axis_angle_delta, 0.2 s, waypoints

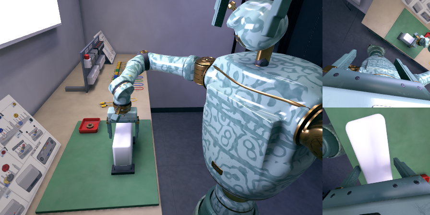R 417 -283 121, 1 0 -100, 94 -34 1, 96. L 298 107 594, 17 0 -99, 0 -100 0, 110. Base. Camera 594 389 631, -40 -78 -48, -90 44 4

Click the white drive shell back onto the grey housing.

right position: -0.1 0.0 2.5; rotation: 0.42 0.79 0.44 0.5
left position: 0.0 0.0 0.0
base: 0.0 0.0 0.0
